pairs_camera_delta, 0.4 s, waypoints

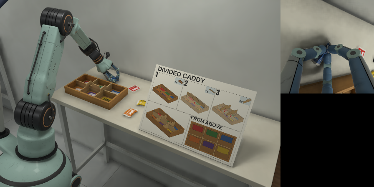R -145 -88 1544, 53 63 57, 61 19 -77, 7, tips 0 -12 145, 9 6 145, -10 6 145. Base. Camera 1647, 1 -83 -55

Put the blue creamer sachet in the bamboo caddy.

position x=-1 y=-2 z=-2 rotation rx=-0.1 ry=+0.0 rz=+0.1 grip=-2 thumb thumb_x=+0 thumb_y=+0 thumb_z=+1 index index_x=-2 index_y=-1 index_z=-1 middle middle_x=+1 middle_y=-1 middle_z=+0 | base forward=+0 left=+0 turn_left=+0.0
